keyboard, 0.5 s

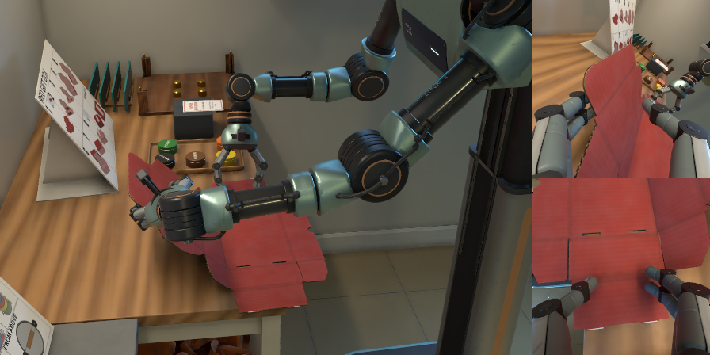R -64 812 1375, 0 86 -51, -99 -7 -13, 64, tips 0 -41 145, 12 40 147, -12 40 146. L -207 668 1079, -32 40 86, 75 -45 49, 56, tips 0 37 146, 12 -36 147, -12 -36 147. Base. Camera 834, 0 50 87, 100 0 0

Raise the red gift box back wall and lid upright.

R> a1 L> d28 r26 w5 k1 l2 x1
